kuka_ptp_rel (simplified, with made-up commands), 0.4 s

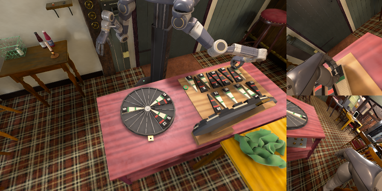R joints 91 21 -69 141 31 -107 4, 334 -265 184, 0 0 -100, 100 0 0, 96, tips 15 -12 123, 21 106 124, 4 106 125, -13 107 122, -28 104 102. L joints 93 67 62 23 -88 -96 117, -136 672 41, 0 0 -100, 65 76 0, 21, tips 15 -29 124, 24 -65 126, 7 -65 125, -10 -40 63, -21 -39 57. Torso joints 601. Base. Camera 994 475 887, -49 -31 -82, -50 86 -3

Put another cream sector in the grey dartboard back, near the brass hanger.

R: PTP_REL {A1 0.06, A2 -0.01, A3 0.02, A4 -0.05, A5 0.05, A6 0.04, A7 -0.07}
L: PTP_REL {A1 -1.84, A2 0.63, A3 -0.55, A4 4.48, A5 0.16, A6 -1.85, A7 -3.26}
L: GRIP(5.9)
L: SET_index({index_x -0.2, index_y 0.5, index_z -1.0})
L: SET_middle({middle_x -0.6, middle_y 1.0, middle_z -0.1})
L: SET_ring({ring_x 0.1, ring_y 0.1, ring_z -2.7})
L: SET_little({little_x 0.1, little_y -0.1, little_z -3.1})
